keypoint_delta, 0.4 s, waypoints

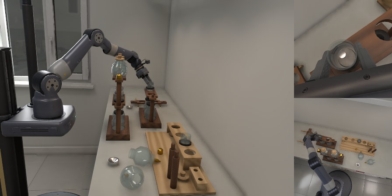R 44 340 1514, 61 77 -18, -27 -1 -96, 49. Base. Camera 1399, 2 28 96, 100 -5 0

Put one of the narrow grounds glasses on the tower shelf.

R500514500498500492502500508 B500500500
